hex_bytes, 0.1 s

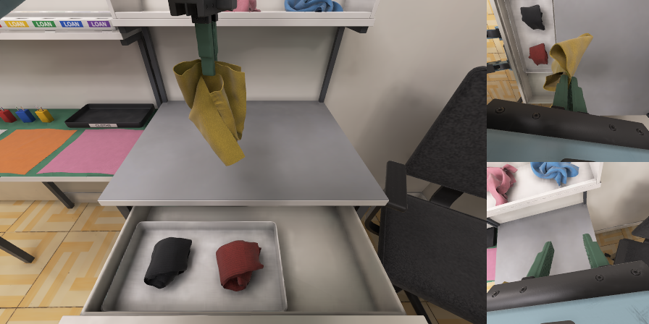R 231 -51 447, 0 71 71, 100 0 -1, 50. L -56 105 358, 0 100 -1, 25 1 97, 4. Base. Head 0 42. Camera 523, 0 67 74, 100 0 0

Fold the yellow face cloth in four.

8008008008008008008B67DF7FF7FC7E88037BBF0C800800800800800
